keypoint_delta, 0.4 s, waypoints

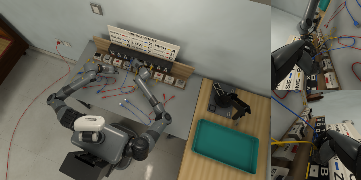R 16 1154 662, 23 70 68, -86 -18 48, 1, tips 17 33 108, 25 55 109, 6 45 63, -14 43 56. L -179 1101 560, 22 84 49, -97 15 18, 15, tips 18 -24 108, 26 -68 109, 6 -43 74, -13 -40 66. Base. Camera 2108, 0 94 34, 100 0 0

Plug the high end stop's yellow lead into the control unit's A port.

R503501500496500502504501497t501505498i500495498m500500500r500500500 L501501502495501500504500498t500501500m500500500r500500500 B500500500
